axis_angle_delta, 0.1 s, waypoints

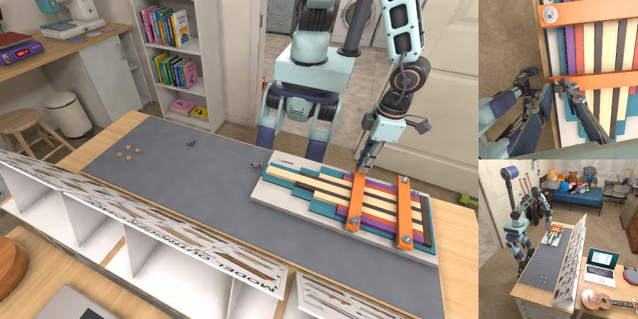R 334 280 92, 0 0 -100, 99 17 0, 25. Base. Camera 949 151 610, -64 -31 -71, -42 91 -1

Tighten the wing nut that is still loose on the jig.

position: 0.0 0.0 0.2; rotation: -0.10 -0.07 -0.99 0.8
base: 0.0 0.0 0.0
